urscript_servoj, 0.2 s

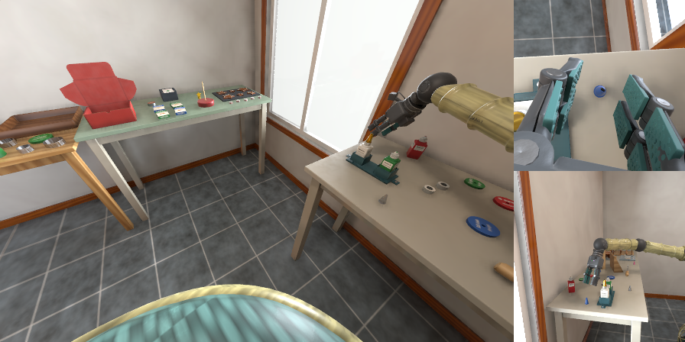R joints 102 5 88 56 105 65 -7, 970 217 984, 27 45 -85, 85 -53 -1, 45. Torso joints 470. Base. Camera 108 62 1329, 52 57 -64, 74 -68 0
servoj([1.7825, 0.0939, 1.5347, 0.9795, 1.8335, 1.1321, -0.1284])
rq_move(152)
set_torso([0.470])
set_base([0.000, 0.000, 0.0000])

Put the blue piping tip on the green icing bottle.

servoj([1.7192, 0.0838, 1.5834, 0.9114, 1.8746, 1.1336, -0.3659])
rq_move(143)
set_base([0.000, 0.000, 0.0001])
